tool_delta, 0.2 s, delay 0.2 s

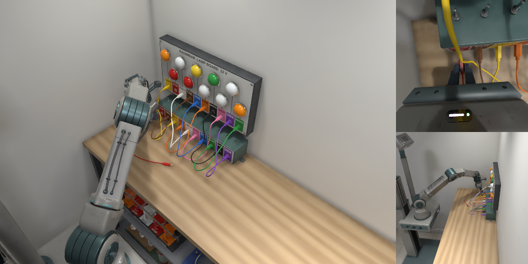R -192 920 1105, 23 94 25, 73 0 -68, 12. Base. Camera 960, 1 68 74, 100 -1 0

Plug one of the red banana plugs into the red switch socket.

R504500500500500500488 B500500500
